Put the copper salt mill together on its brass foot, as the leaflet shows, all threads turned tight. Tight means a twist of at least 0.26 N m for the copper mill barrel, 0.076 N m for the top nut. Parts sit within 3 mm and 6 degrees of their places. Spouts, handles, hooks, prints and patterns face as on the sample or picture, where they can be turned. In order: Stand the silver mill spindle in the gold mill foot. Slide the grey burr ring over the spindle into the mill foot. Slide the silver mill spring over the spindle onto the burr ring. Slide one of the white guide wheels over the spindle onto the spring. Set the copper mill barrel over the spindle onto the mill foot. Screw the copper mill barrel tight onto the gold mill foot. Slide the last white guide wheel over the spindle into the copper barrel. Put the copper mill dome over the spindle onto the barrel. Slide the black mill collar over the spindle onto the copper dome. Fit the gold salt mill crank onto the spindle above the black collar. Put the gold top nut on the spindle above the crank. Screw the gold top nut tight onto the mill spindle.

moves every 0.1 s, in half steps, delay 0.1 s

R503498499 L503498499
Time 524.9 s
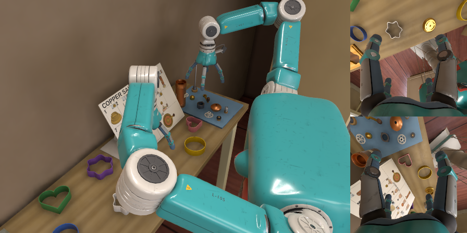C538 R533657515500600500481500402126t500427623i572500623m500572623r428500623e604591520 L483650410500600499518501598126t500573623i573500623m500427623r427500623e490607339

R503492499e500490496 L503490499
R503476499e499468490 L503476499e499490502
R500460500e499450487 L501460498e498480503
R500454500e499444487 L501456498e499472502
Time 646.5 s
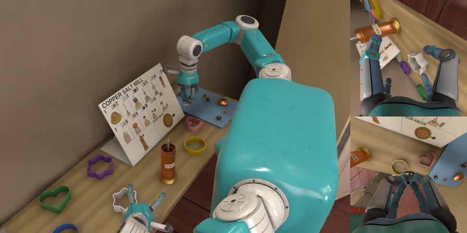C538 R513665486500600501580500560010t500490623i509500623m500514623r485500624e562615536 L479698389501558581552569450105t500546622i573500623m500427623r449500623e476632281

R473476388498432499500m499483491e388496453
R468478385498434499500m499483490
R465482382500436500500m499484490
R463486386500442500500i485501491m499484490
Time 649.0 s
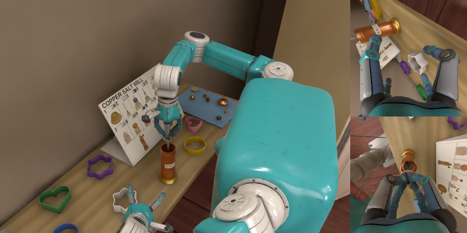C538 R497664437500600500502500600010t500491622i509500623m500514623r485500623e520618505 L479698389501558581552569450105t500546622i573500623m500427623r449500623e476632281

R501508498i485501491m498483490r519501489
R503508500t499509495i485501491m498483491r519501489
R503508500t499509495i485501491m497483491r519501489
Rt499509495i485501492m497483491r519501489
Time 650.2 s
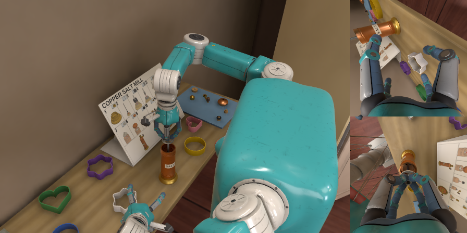C538 R496669437500600500502500600010t500490623i509500623m500514623r485500623e520620505 L479698389501558581552569450105t500546622i573500623m500427623r449500623e476632281

R503544500t499509495i486502492m497483491r520502489
R503546500t499509495i485502492m497483491r520502489
R503534500t499509495i485502491m497483490r520502489
R501520498t499509495i485502491m497483490r520502489
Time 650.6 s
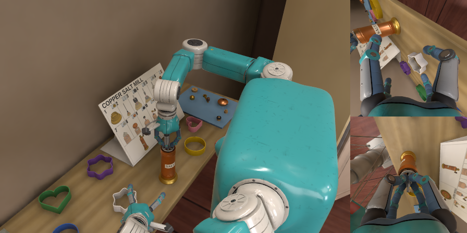C538 R497678437500600500502500600010t500490623i509500623m500514623r486500623e520626506 L479698389501558581552569450105t500546622i573500623m500427623r449500623e476632281

R500508500t499509495i485502491m497483490r520502489
R502502501t499509495i486502492m497483491r520502489
Rt499509495i486502492m497483491r520502489
Rt499509495i486502492m497483491r520502489
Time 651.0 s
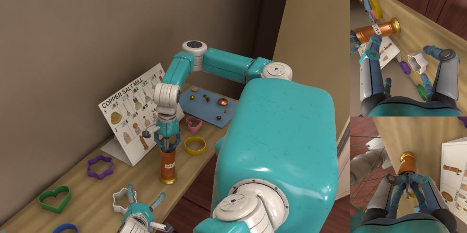C538 R497679437500600500502500600010t500490623i509500623m500514623r485500624e520627506 L479698389501558581552569450105t500546622i573500623m500427623r449500623e476632281

Rt499509495i486502492m497483490r520502489
Rt499509495i486502492m497483490r520502489
Rt499507496i489502494m498487493r515501492
Rt500502499i496501498m499495498r505501498
Rt500499500i501500500m500501500r499500500
Rt500498500i502500500m500502500r498500500
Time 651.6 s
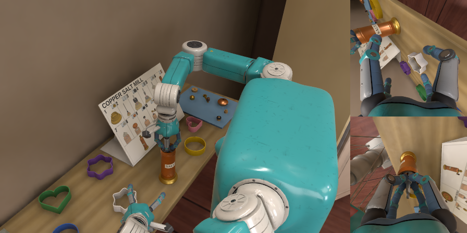C538 R497679437500600500502500600012t500489623i510500624m500515623r484500624e520627506 L479698389501558581552569450105t500546622i573500623m500427623r449500623e476632281

Rt500497500i503500500m500503500r497500500
Rt500496500i504500500m500504500r497500500
Rm500503500
Rt500497500i505500500m500500499r500500499
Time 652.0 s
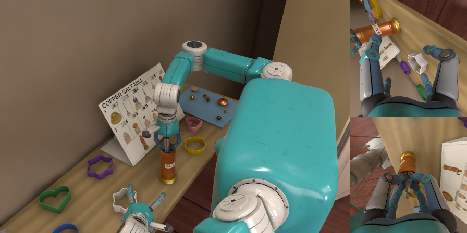C538 R497679437500600500502500600020t500485623i514500624m500518623r481500624e520627506 L479698389501558581552569450105t500546622i573500623m500427623r449500623e476632281

Rm500499500
Ri505500500
Rr501500500
R501486498i504500500
R501478498i504500501
R501482498i501500500
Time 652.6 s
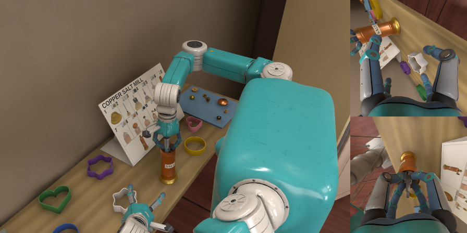C538 R497678437500600500502500600021t500484623i518500623m500517623r482500623e520625506 L479698389501558581552569450105t500546622i573500623m500427623r449500623e476632281

Ri499500500
hold
hold
R500476500t500491500i508500500m500508500r492500500
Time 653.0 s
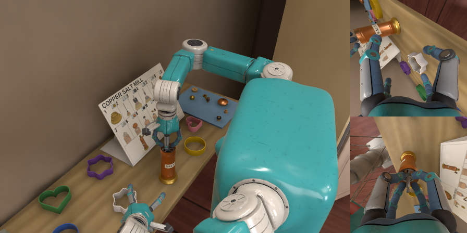C538 R497676437500600500502500600021t500483623i518500623m500517623r483500623e520625506 L479698389501558581552569450105t500546622i573500623m500427623r449500623e476632281

R502452501t500482500i516500500m500517500r483500500
R504436505500502500500t500476500i524500500m500524500r476500500
R507432515500506500500t500478500i523500500m500523500r477500500
R512444544500512500500m500516500
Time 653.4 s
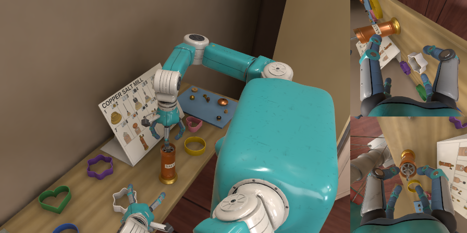C538 R497665439500600500504500600065t500460623i539500623m500538623r462500624e521618507 L479698389501558581552569450105t500546622i573500623m500427623r449500623e476632281

R522460578500520500500
R530478604500528500500
R538492617500534500500r498500500
R544502619500538500500e610492581
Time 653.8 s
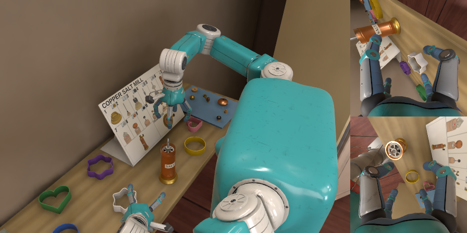C538 R503659460500600500524500597080t500453623i547500623m500547623r454500623e537615523 L479698389501558581552569450105t500546622i573500623m500427623r449500623e476632281

R548506617501540498500
R550512614501544498500
R553516614500548500500
R557520611500550500500
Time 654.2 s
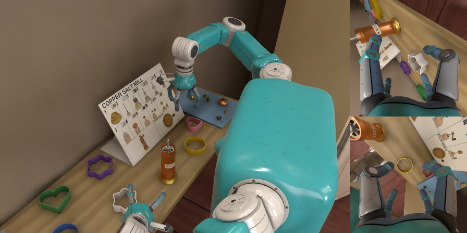C538 R513662485500600500554500584080t500453623i547500623m500547623r453500623e564614536 L479698389501558581552569450105t500546622i573500623m500427623r449500623e476632281

R558522610500550500500
R561524607502550501500
R562526605502552501500
R566530603500552500500
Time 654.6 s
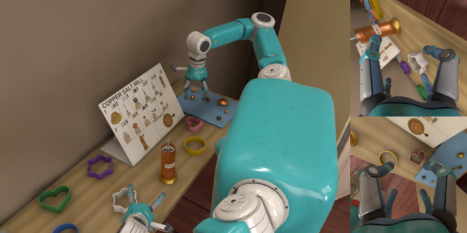C538 R526668508499600500582500557080t500453623i547500623m500547623r453500623e593610538 L479698389501558581552569450105t500546622i573500623m500427623r449500623e476632281

R567534601500550500500
R569536598500550500500
R571540597500548500500
R571544592500546500500
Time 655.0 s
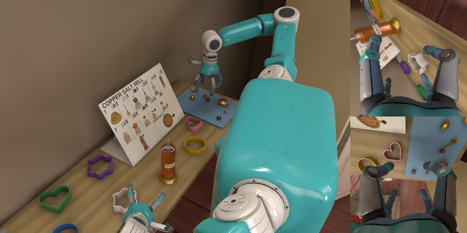C538 R541677530500600500597500523080t500453623i547500623m500547623r453500623e611602531 L479698389501558581552569450105t500546622i573500623m500427623r449500623e476632281

R574550589501542498500
R574556585501538498500
R572562578502536501500
R563572563502532501500
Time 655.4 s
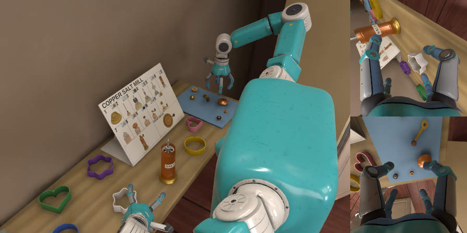C538 R557689549500600500600500493080t500453623i547500623m500547623r453500623e616598528 L479698389501558581552569450105t500546622i573500623m500427623r449500623e476632281

R552578548500524500500
R530566527500514500500
R510546510
R500524500500502500500
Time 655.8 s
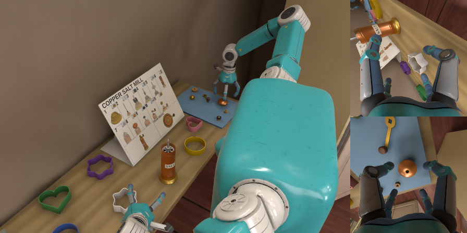C538 R564704556500600500598500481080t500453623i547500623m500547623r453500623e614603531 L479698389501558581552569450105t500546622i573500623m500427623r449500623e476632281

R500508497500502500500
R501502498
hold
hold
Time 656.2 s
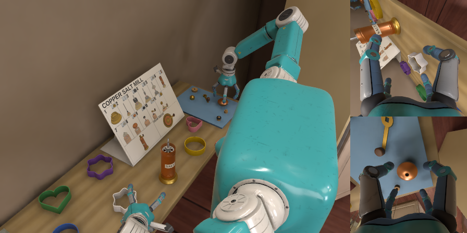C538 R564705555500600500598500480080t500453623i547500623m500547623r453500623e613603531 L479698389501558581552569450105t500546622i573500623m500427623r449500623e476632281

hold
R497516500t500505500i495500500m500495500r505500500
R492536501
R493540502t500505500i495500500m500495500r505500500
R497530500t500505500i495500500m500495500r505500500
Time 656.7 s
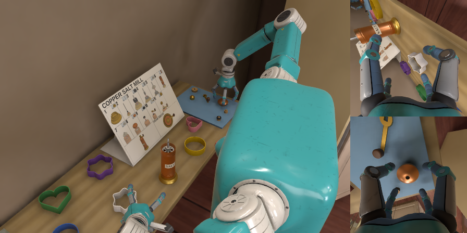C538 R563710555500600500598500480072t500457623i543500623m500543623r457500623e611607533 L479698389501558581552569450105t500546622i573500623m500427623r449500623e476632281

R500516500t500505500i495500500m500495500r505500500
Rt500505500i495500500m500495500r505500500
Rt500505500i495500500m500495500r505500500
Rt500505500i495500500m500495500r505500500
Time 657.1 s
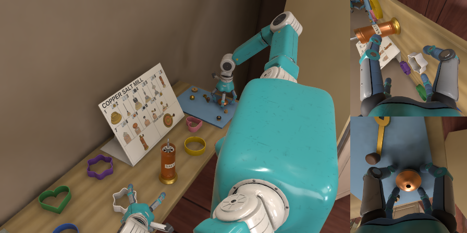C538 R563714556500600500598500480061t500463623i538500623m500538623r462500623e610609534 L479698389501558581552569450105t500546622i573500623m500427623r449500623e476632281

R501496498t500505500i495500500m500495500r505500500
Rt500505500i495500500m500494500r506500500
Rt500505500i495500500m500494500r506500500
Rt500505500i495500500m500494500r506500500
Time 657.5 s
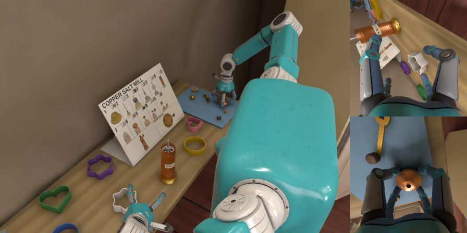C538 R563714555500600500598500480050t500469623i532500623m500533624r468500624e610609534 L479698389501558581552569450105t500546622i573500623m500427623r449500623e476632281

R500496500t500502499i498500499m500497499r503500499
R500482500t500506498i493500498m500491497r508500497
R498464496500496500500t500509496i488500496m500486495r513500495
R491438481500488500500t500511496i486500495m500485495r514500495
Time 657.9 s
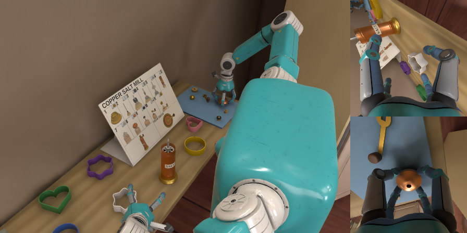C538 R563710555500600500598500481048t500470623i531500623m500531623r470500623e611607533 L479698389501558581552569450105t500546622i573500623m500427623r449500623e476632281

R483416463500478500500t500510497i486500496
R469408440500470500500e527466477
R458412419500462500500
R450422406500456500500
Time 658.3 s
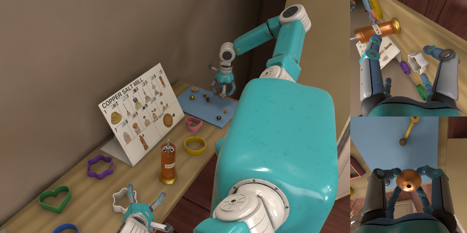C538 R556692543500600500600500503047t500470623i531500623m500531623r470500623e616600529 L479698389501558581552569450105t500546622i573500623m500427623r449500623e476632281

R447432399501452498500
R443440396500448500500
R441444395498446499500
R441450392498444499500
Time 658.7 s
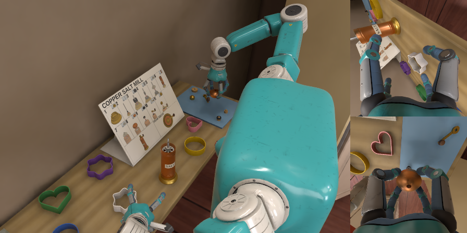C538 R545680524500600501593500536047t500470623i531500623m500531623r470500623e614600530 L479698389501558581552569450105t500546622i573500623m500427623r449500623e476632281

R442454390500442500500
R440458389500442500500
R440460389498440499500e373542528
R439464388498440499500e355532512
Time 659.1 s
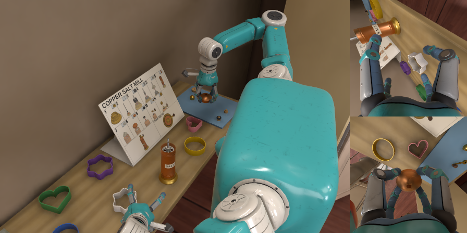C538 R532671500500600501569499572047t500470623i531500623m500531623r470500623e597609537 L479698389501558581552569450105t500546622i573500623m500427623r449500623e476632281

R439466388500442500500
R437468387499444502500
R438470385499446502500
R438474385500450500500
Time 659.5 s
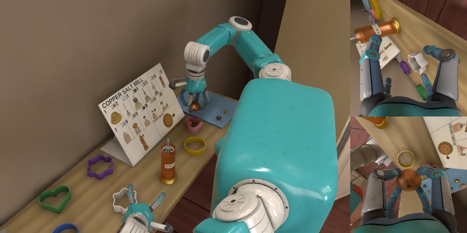C538 R518664476500600501532500595047t500470623i531500623m500531623r470500623e563615536 L479698389501558581552569450105t500546622i573500623m500427623r449500623e476632281

R438476385500452500500e363498419
R438482385498456499500e381496412
R441488387498462499500e397496407
R449496403499470502500
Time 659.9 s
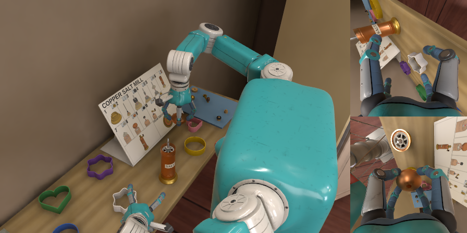C538 R505660451501600501498500600047t500470623i531500623m500531623r470500623e533615520 L479698389501558581552569450105t500546622i573500623m500427623r449500623e476633281

R463506426499480502500
R481516459499490502500
R493518485499496502500
R500514497
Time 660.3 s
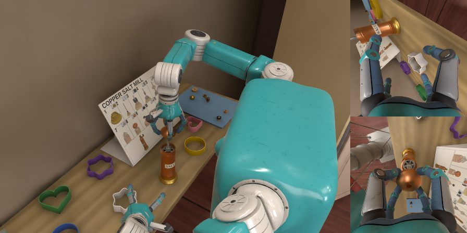C538 R497663437500600500485500599047t500470623i531500623m500531623r470500623e520617505 L479698389501558581552569450105t500546622i573500623m500427623r449500623e476632281

R503510500
hold
R502500501
hold
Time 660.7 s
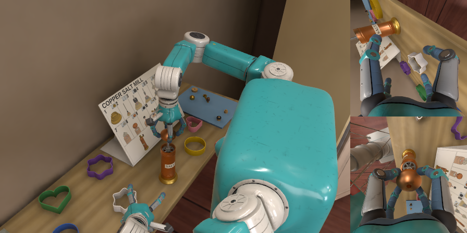C538 R498665437500600500485500599047t500470623i531500623m500531623r470500623e520618505 L479698389501558581552569450105t500546622i573500623m500427623r449500623e476632281

hold
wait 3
R500502500
R500506500
R501508498
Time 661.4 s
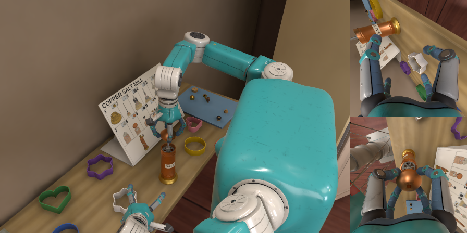C538 R497666437500600500485500599047t500470623i531500623m500531623r470500623e520618506 L479698389501558581552569450105t500546622i573500623m500427623r449500623e476632281

R503510500
R503520500
R503532500
R501542498
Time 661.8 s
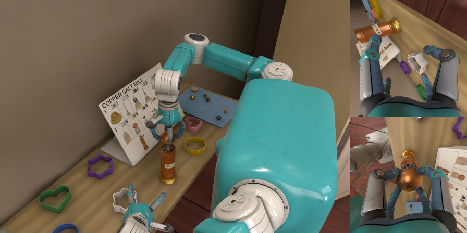C538 R497670437500600500485500599047t500470623i531500623m500531623r470500623e520621506 L479698389501558581552569450105t500546622i573500623m500427623r449500623e476632281

R501546498
R501534498
R503520500
R502508501
